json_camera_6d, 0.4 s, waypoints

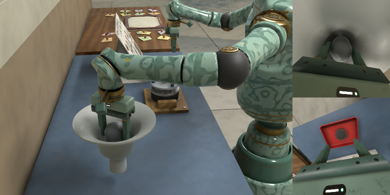R 148 -273 1685, 1 88 48, -1 48 -88, 75. L -89 103 878, 2 88 48, -90 -19 38, 63. Base. Camera 688, -1 -88 -47
{"right": {"position": [0.148, -0.273, 1.685], "rotation": [1.000, -0.006, -0.016, -0.011, 0.480, -0.877], "gripper": 0.075}, "left": {"position": [-0.089, 0.103, 0.878], "rotation": [-0.430, 0.441, -0.788, -0.903, -0.195, 0.384], "gripper": 0.063}, "base": [0.000, 0.000, 0.000]}

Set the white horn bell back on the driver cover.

{"right": {"position": [0.148, -0.273, 1.685], "rotation": [1.000, -0.005, -0.016, -0.012, 0.481, -0.877], "gripper": 0.075}, "left": {"position": [-0.075, -0.001, 0.874], "rotation": [0.208, 0.473, -0.856, -0.978, 0.118, -0.173], "gripper": 0.053}, "base": [0.000, 0.000, 0.000]}
